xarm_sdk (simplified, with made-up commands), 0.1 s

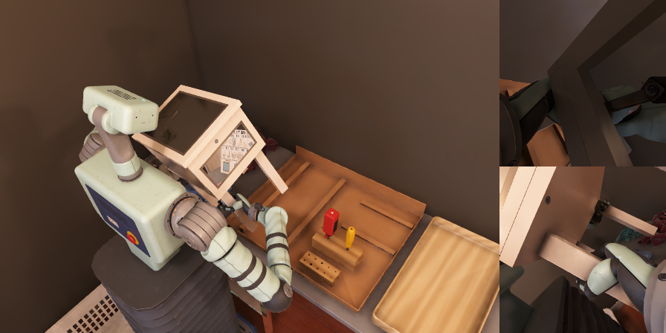R 230 -52 344, -76 65 3, 65 76 -1, 0, tips 8 30 99, 16 44 99, 4 38 100. L 437 140 397, -47 -88 3, -89 47 -2, 0, tips 3 -35 97, 17 -41 99, 4 -43 102. Base. Camera -327 -787 1373, 51 51 -69, 64 -76 -9
right.set_servo_cartesian([230.0, -52.3, 344.2, -18.6, -88.1, -21.8])
right.set_gripper_position(0)
right.move_thumb(8.2, 30.0, 98.6)
right.move_index(16.4, 44.0, 98.9)
right.move_middle(4.0, 37.6, 99.9)
left.set_servo_cartesian([437.0, 139.5, 396.6, -36.0, -88.2, 98.3])
left.set_gripper_position(0)
left.move_thumb(3.3, -35.5, 97.3)
left.move_index(17.4, -40.7, 99.1)
left.move_middle(4.3, -43.4, 102.4)
base.move(0.0, 0.0, 0.0)

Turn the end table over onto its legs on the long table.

right.set_servo_cartesian([234.8, -38.5, 348.9, -5.6, -88.0, -32.7])
right.move_thumb(18.8, 66.9, 76.5)
right.move_index(16.9, 28.2, 91.6)
right.move_middle(4.4, 30.2, 95.6)
left.set_servo_cartesian([440.4, 153.6, 400.4, 107.4, -87.3, -43.6])
left.move_thumb(18.6, -68.4, 75.7)
left.move_index(16.6, -24.6, 90.6)
left.move_middle(4.5, -29.0, 95.0)
base.move(0.1, 0.2, 0.0)
